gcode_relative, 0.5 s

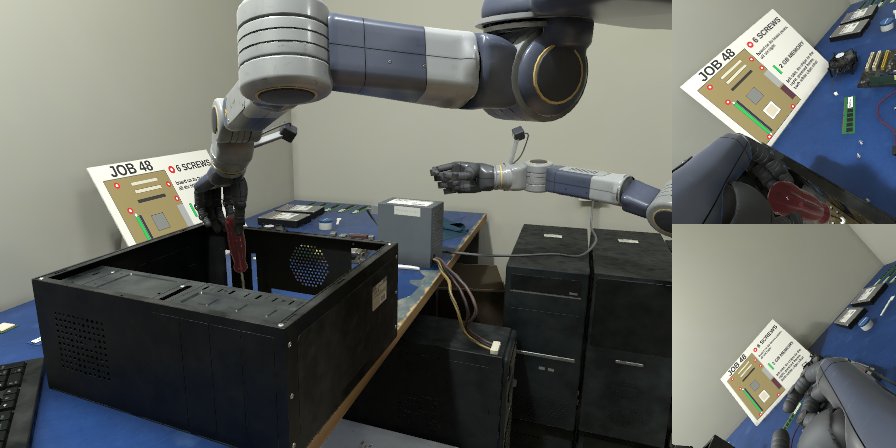R 595 -28 226, -12 99 -5, 99 12 1, 8, tips 18 31 106, 18 63 108, 7 44 74, -10 40 66, -21 39 60. L 523 471 183, 10 -10 -99, -98 -17 -8, 23, tips 14 -29 124, 21 -68 125, 4 -66 125, -13 -62 121, -28 -65 109. Base. Camera -417 693 411, 88 -40 -24, -42 -91 -2

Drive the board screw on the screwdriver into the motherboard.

T1 G91 G1 X-0.2 Y0.3 Z0.1
T2 G91 G1 X0.8 Y1.4 Z0.4 A4.8 B-2.7 C-39.3 S7.5
